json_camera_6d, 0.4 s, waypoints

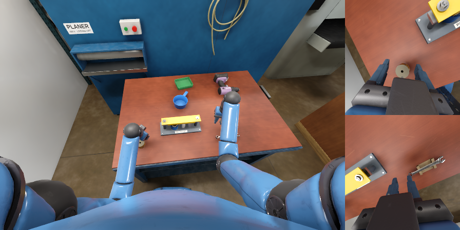R 297 42 824, 0 56 83, 98 18 -12, 26. L -190 119 805, -2 21 98, 82 56 -10, 71. Base. Head 0 55. Camera 845, 0 -57 -82
{"right": {"position": [0.297, 0.042, 0.824], "rotation": [0.216, -0.812, 0.542, 0.976, 0.180, -0.119], "gripper": 0.026}, "left": {"position": [-0.190, 0.119, 0.805], "rotation": [0.565, -0.805, 0.183, 0.825, 0.557, -0.096], "gripper": 0.071}, "base": [0.000, 0.000, 0.000], "head": [-0.002, 0.962]}

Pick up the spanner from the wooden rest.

{"right": {"position": [0.342, 0.056, 0.814], "rotation": [-0.567, -0.689, 0.451, 0.824, -0.478, 0.305], "gripper": 0.029}, "left": {"position": [-0.216, 0.153, 0.810], "rotation": [-0.027, -0.997, -0.074, 0.998, -0.030, 0.046], "gripper": 0.078}, "base": [0.000, 0.000, 0.000], "head": [-0.003, 0.962]}
